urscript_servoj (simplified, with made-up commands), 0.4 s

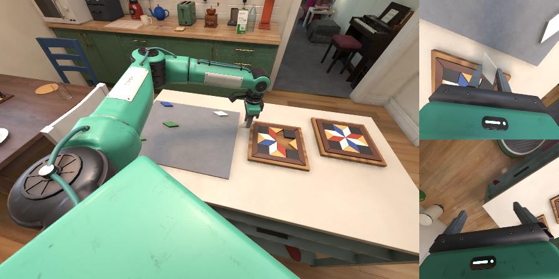R joints -6 119 13 111 119 -84 25, 458 -460 309, 0 0 -100, 0 100 0, 110. L joints 91 40 -100 90 90 -80 -5, 644 232 81, 0 1 -100, 81 58 0, 33. Torso joints 642. Base. Head 38 49. Camera 116 47 579, 51 40 -76, 61 -79 0
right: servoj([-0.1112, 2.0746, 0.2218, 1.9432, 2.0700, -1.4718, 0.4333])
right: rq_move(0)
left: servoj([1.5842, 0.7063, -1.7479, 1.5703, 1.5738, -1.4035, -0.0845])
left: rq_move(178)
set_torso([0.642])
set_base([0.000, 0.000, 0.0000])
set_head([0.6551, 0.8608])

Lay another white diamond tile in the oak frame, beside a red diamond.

right: servoj([-0.1093, 2.0738, 0.2214, 1.9433, 2.0707, -1.4733, 0.4330])
left: servoj([1.5682, 0.4592, -1.7361, 1.3380, 1.6063, -1.4063, 0.2253])
left: rq_move(253)
set_torso([0.641])
set_base([0.000, 0.000, -0.0005])
set_head([0.6538, 0.8604])
